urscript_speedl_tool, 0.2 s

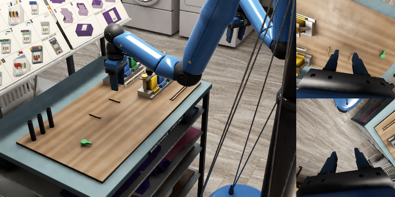R 387 737 1670, -6 99 15, -92 0 -40, 53. L -145 774 1327, -1 100 2, -41 1 -91, 42. Base. Camera 941, -2 54 84, 100 3 0

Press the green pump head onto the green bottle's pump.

speedl(in_tool([0.000, 0.000, 0.000, 0.00, 0.00, 0.00]), a=5) # right
rq_move(111) # right
speedl(in_tool([-0.045, 0.252, 0.098, -0.02, 0.05, -0.16]), a=5) # left
rq_move(141) # left
set_base([0.000, 0.000, 0.00])
